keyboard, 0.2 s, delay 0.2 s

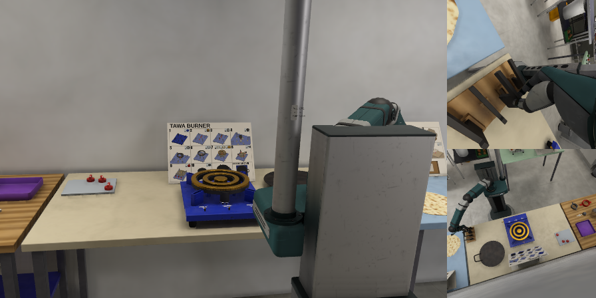R 641 549 1453, -43 86 27, 14 36 -92, 0, tips 15 39 124, 17 58 126, 7 45 64. Base. Camera 1464, 1 26 97, 100 -3 0

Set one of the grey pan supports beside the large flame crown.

> r7
